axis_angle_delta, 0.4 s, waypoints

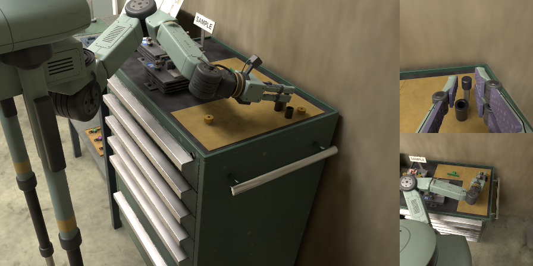R 701 -296 65, 91 -33 -26, -35 -94 0, 25. Base. Camera -111 -817 545, 57 60 -56, 74 -67 5

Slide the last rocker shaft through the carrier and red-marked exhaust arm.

position: 0.3 -0.2 -0.3; rotation: -0.16 -0.28 -0.95 0.1; gripper: 0.7
base: 0.0 0.0 0.0
